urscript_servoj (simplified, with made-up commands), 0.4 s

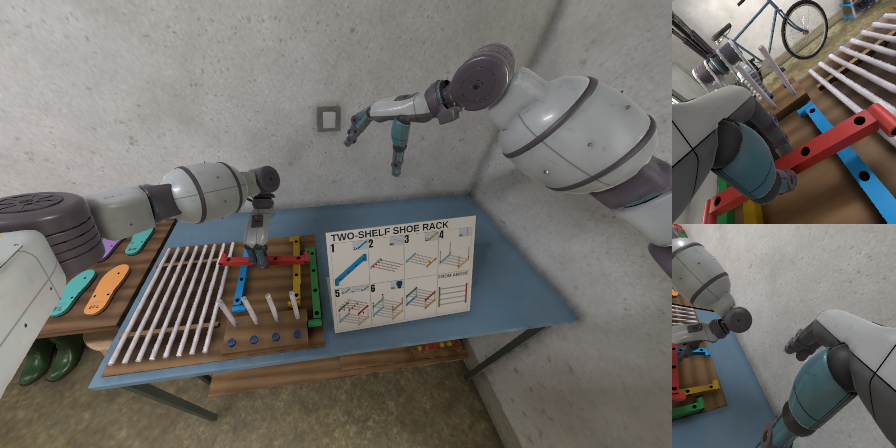R joints 83 57 -47 115 80 -61 6, 692 -165 422, 20 20 -96, 67 69 28, 119, tips 21 -14 152, 30 130 154, 6 130 155. L joints 97 28 -99 70 -69 105 39, 672 172 86, -8 0 -100, 99 -7 -8, 17, tips 21 -39 153, 30 -76 154, 6 -77 155. Torso joints 513. Base. Head -7 43. Camera 174 -10 690, 72 -9 -69, -12 -99 0
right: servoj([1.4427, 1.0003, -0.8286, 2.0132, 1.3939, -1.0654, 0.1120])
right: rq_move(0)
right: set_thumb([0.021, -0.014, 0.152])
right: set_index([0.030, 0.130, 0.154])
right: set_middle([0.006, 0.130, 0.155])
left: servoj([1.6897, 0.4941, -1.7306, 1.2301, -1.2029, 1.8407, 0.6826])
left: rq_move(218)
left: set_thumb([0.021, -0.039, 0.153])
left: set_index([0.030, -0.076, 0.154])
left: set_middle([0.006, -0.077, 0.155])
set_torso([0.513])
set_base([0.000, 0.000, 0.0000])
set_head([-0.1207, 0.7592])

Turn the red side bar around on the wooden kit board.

right: servoj([1.4439, 1.0010, -0.8274, 2.0154, 1.3935, -1.0655, 0.1133])
left: servoj([1.7985, 0.4407, -1.9228, 1.2713, -1.2390, 1.8307, 0.4250])
left: rq_move(249)
left: set_thumb([0.022, -0.051, 0.149])
left: set_index([0.030, -0.068, 0.152])
left: set_middle([0.006, -0.073, 0.153])
set_base([0.000, 0.000, -0.0002])
